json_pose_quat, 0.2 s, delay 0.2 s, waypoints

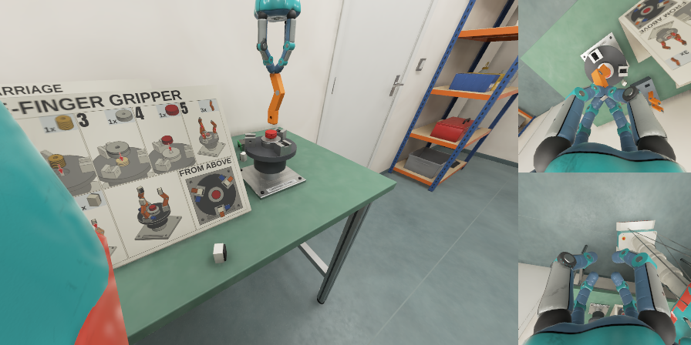R 398 -325 322, 0 -1 -100, -67 75 0, 33, tips 0 -23 123, 23 0 123, 0 23 123, -23 0 123. L 470 335 300, 0 -1 -100, -100 6 0, 6, tips 0 9 123, 8 0 123, 0 -11 123, -8 0 123. Base. Head 44 33. Camera 140 62 313, 60 58 -55, 70 -72 0
{"right": {"position": [0.398, -0.325, 0.322], "rotation": [0.002, 0.356, -0.935, 0.002], "gripper": 0.033, "thumb": [0.000, -0.023, 0.123], "index": [0.023, 0.000, 0.123], "middle": [0.000, 0.023, 0.123], "ring": [-0.023, 0.000, 0.123]}, "left": {"position": [0.470, 0.335, 0.300], "rotation": [0.003, 0.686, -0.728, 0.004], "gripper": 0.006, "thumb": [0.000, 0.009, 0.123], "index": [0.008, 0.000, 0.123], "middle": [0.000, -0.011, 0.123], "ring": [-0.008, 0.000, 0.123]}, "base": [0.000, 0.000, 0.000], "head": [0.769, 0.576]}

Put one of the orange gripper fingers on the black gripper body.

{"right": {"position": [0.399, -0.325, 0.322], "rotation": [0.000, 0.356, -0.934, 0.003], "thumb": [0.000, -0.022, 0.123], "middle": [0.000, 0.022, 0.123], "ring": [-0.022, 0.000, 0.123]}, "left": {"position": [0.475, 0.302, 0.274], "rotation": [0.003, 0.607, -0.795, 0.004], "gripper": 0.000, "thumb": [0.000, -0.001, 0.117], "index": [-0.006, 0.000, 0.114], "middle": [0.000, 0.003, 0.115], "ring": [0.005, 0.000, 0.115]}}
